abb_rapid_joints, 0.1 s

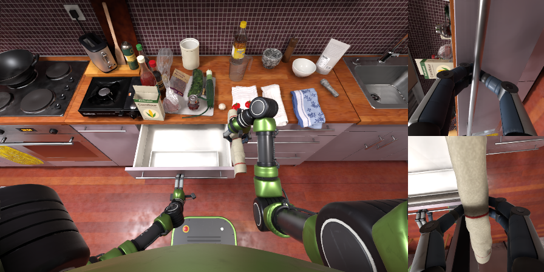R joints -3 7 113 39 -112 110, 483 -148 1033, 2 -7 -100, 0 -100 7, 33, tips 0 -26 145, 12 23 147, -12 25 147. L joints -45 -26 84 -46 -37 77, 384 123 809, 98 -1 -20, -20 -1 -98, 0, tips 0 3 142, 12 0 144, -12 -1 143. Torso joints 747. Base. Head 0 60. Camera 100 0 1736, 50 0 -87, 0 -100 0
T_ROB_R: MoveAbsJ [-2.5,7.0,113.4,39.2,-112.0,110.0], vmax, fine, tool0;
T_ROB_R: g_MoveTo 33.3;
T_ROB_R: Set_thumb [0.0,-26.4,145.0];
T_ROB_R: Set_index [11.5,23.5,147.3];
T_ROB_R: Set_middle [-11.5,24.6,146.7];
T_ROB_L: MoveAbsJ [-44.7,-26.5,84.3,-46.1,-37.1,77.1], vmax, fine, tool0;
T_ROB_L: g_MoveTo 0.0;
T_ROB_L: Set_thumb [0.0,3.1,142.4];
T_ROB_L: Set_index [11.5,-0.4,143.8];
T_ROB_L: Set_middle [-11.5,-0.7,143.4];
Set_torso [747.2];
Set_base [0.0,0.0,0.0];
Set_head [0.0,60.1];

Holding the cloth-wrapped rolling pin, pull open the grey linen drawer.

T_ROB_R: MoveAbsJ [-2.6,6.9,113.5,39.2,-112.1,110.0], vmax, fine, tool0;
T_ROB_R: g_MoveTo 18.3;
T_ROB_R: Set_thumb [0.0,-3.6,136.6];
T_ROB_R: Set_index [11.5,4.6,141.0];
T_ROB_R: Set_middle [-11.5,6.8,141.2];
T_ROB_L: MoveAbsJ [-46.5,-27.6,86.2,-43.4,-39.1,76.0], vmax, fine, tool0;
T_ROB_L: g_MoveTo 0.5;
T_ROB_L: Set_thumb [0.0,-18.0,129.2];
T_ROB_L: Set_index [11.5,14.3,135.1];
T_ROB_L: Set_middle [-11.5,13.2,135.0];
Set_base [0.0,0.1,0.0];
